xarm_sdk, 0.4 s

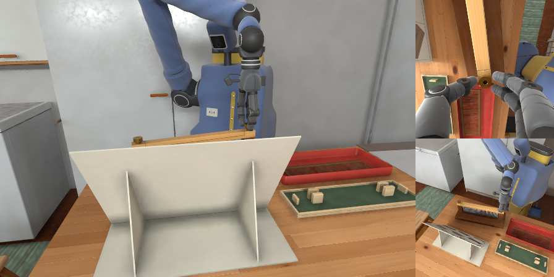R 486 213 1041, 0 0 -100, -88 -47 0, 31, tips 0 -27 177, 15 26 178, -15 26 178. Base. Camera 1318 403 1283, -87 -36 -33, -37 93 -2
arm.set_servo_cartesian([485.9, 212.6, 1040.9, 179.7, -0.1, -61.8])
arm.set_gripper_position(171)
arm.move_thumb(0.0, -27.4, 176.6)
arm.move_index(15.2, 25.6, 177.8)
arm.move_middle(-15.2, 25.8, 178.1)
base.move(0.0, 0.0, 0.0)

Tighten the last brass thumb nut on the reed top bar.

arm.set_servo_cartesian([485.6, 213.6, 1042.1, 179.9, 0.3, -15.3])
arm.set_gripper_position(173)
arm.move_thumb(0.0, -27.8, 176.6)
arm.move_index(15.2, 24.9, 178.1)
arm.move_middle(-15.2, 26.2, 178.1)
base.move(0.0, 0.1, 0.0)
